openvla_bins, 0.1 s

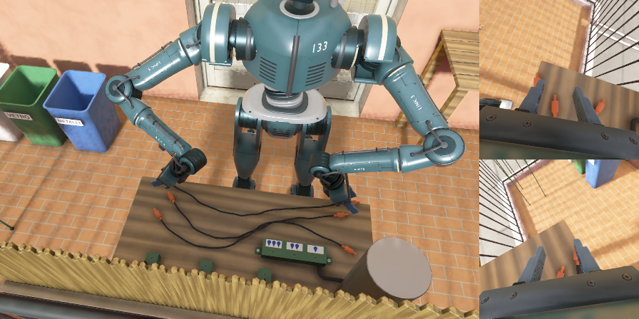R -263 57 1142, -63 25 74, 42 -69 59, 50. L 357 135 1087, 62 57 54, -10 74 -67, 50. Base. Camera 1043, 0 -58 -82

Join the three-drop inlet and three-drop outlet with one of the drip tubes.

132 127 133 136 131 138 115 130 124 135 135 130 114 116 128 128 128
